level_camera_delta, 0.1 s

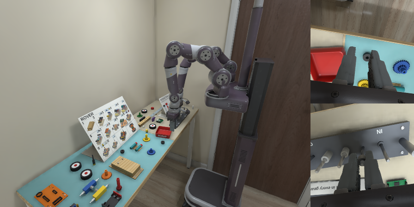R 190 607 1227, 0 100 0, -50 0 -87, 14. L 114 553 911, 0 100 0, -50 0 -87, 24. Base. Camera 684, 0 38 92, 100 1 0

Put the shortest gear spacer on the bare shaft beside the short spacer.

R499528499500500500486 L475501463500500500500 B500500500
